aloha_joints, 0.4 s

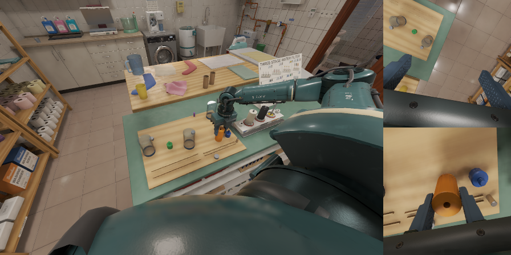R joints 85 79 -108 105 -97 68 40, 382 -419 73, 0 0 -100, -22 -98 0, 39. L joints 149 3 -120 56 151 -107 47, 416 28 569, 0 0 -100, 0 100 0, 110. Torso joints 494. Base. Head -34 46. Camera 96 -46 563, 57 -39 -72, -57 -82 0
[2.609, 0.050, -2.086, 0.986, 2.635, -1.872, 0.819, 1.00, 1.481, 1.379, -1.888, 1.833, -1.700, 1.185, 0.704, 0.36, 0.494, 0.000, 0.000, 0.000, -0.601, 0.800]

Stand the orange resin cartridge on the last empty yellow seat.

[2.609, 0.050, -2.086, 0.986, 2.635, -1.872, 0.820, 1.00, 1.587, 1.455, -1.776, 1.887, -1.630, 1.387, 0.673, 0.29, 0.494, 0.000, 0.000, 0.000, -0.598, 0.797]
